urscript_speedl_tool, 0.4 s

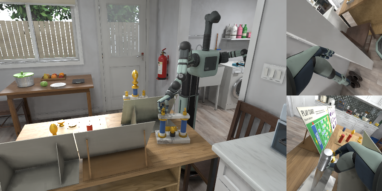R 131 517 1100, 2 88 -47, -99 -4 -11, 11, tips 13 22 105, 14 54 106, 5 38 53, -8 36 47. L 998 459 1749, 1 100 0, 21 0 98, 81, tips 13 10 103, 18 -89 104, 3 -90 105, -11 -90 102. Base. Camera 1507, 0 34 94, 100 -1 0

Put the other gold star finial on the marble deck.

speedl(in_tool([0.001, -0.003, -0.002, -0.04, -0.01, 0.10]), a=5) # right
rq_move(214) # right
set_thumb([-0.003, -0.028, 0.006]) # right
set_index([-0.003, 0.030, 0.009]) # right
set_middle([0.000, 0.000, 0.000]) # right
set_ring([0.000, 0.000, 0.000]) # right
speedl(in_tool([0.000, 0.000, 0.000, 0.00, 0.00, 0.00]), a=5) # left
rq_move(0) # left
set_thumb([0.000, 0.000, 0.000]) # left
set_index([0.000, 0.000, 0.000]) # left
set_middle([0.000, 0.000, 0.000]) # left
set_ring([0.000, 0.000, 0.000]) # left
set_base([0.000, 0.000, 0.000])
